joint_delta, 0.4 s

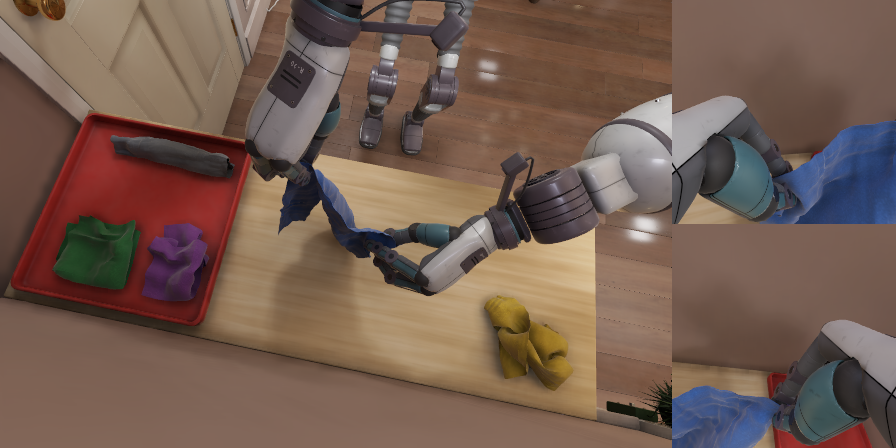R joints 149 47 -108 105 73 -88 89, 781 -238 338, -1 0 -100, 84 -54 -1, 0, tips 21 52 153, 31 65 156, 6 58 153. L joints 114 34 -93 90 100 -21 52, 832 -112 195, -21 -80 -56, -97 24 1, 0, tips 20 -49 154, 30 -62 155, 4 -59 154. Torso joints 399. Base. Camera 980 -177 765, -29 -1 -96, -14 99 3

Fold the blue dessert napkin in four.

R496534496511495565411500t505534484i497473487m501491495 L591501429533401460619500t506464483i498525488m503509495 T501
